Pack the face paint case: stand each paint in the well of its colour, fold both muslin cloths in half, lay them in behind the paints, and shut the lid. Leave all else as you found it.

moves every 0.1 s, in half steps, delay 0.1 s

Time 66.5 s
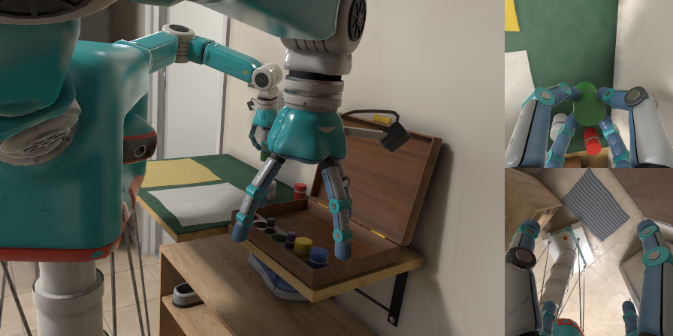C517 R513549359500600500416500446126t500427623i572500623m500572623r428500623e471489301 L514577559510598518520480596029t500521623i521500622m500479623r479500623e441510574

L507492390
L507494388
L507494388e570502467
L507494388e572498461
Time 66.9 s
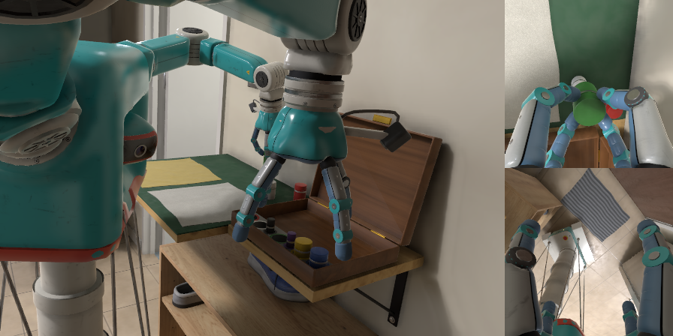C517 R514549359500600500416500446126t500427623i572500623m500572623r428500623e471489301 L515576535509598518520480596029t500521623i522500622m500479623r479500623e453511570

L507494388
L504494388
L505492389
L507494388499502502500
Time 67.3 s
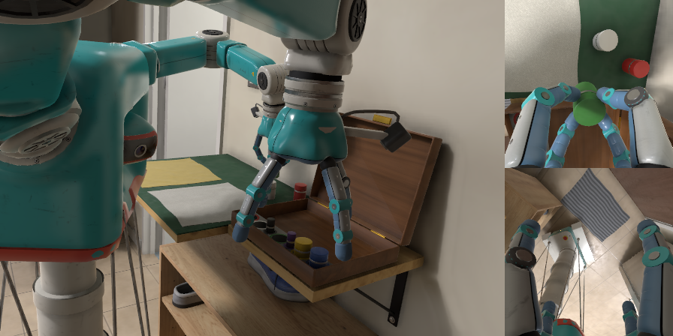C517 R514549359500600500416500446126t500427623i572500623m500572623r428500623e471489301 L516575510509598518520480596029t500521623i521500622m500479623r479500623e468511561

L508494386
L505494389500500500500e565500419
L505494389e561496408
L505494389500500500500i488501495r513501495
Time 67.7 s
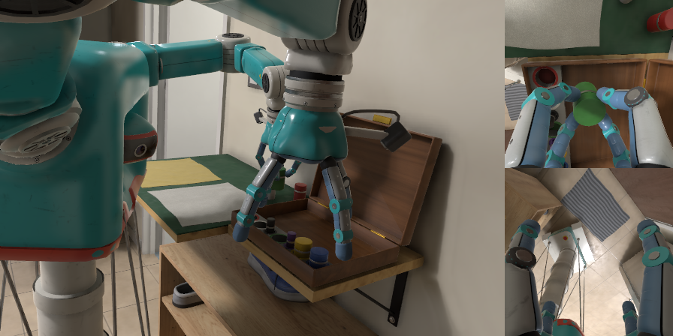C517 R514549359500600500416500446126t500427623i572500623m500572623r428500623e471488301 L518574486508598518521481596029t500521623i521500622m500479623r479500623e484512545

L505496389i488501495r513501495
L507502390i488501495r513501495
L504532411i488501495r513501494
L501560438i488501495r513501494
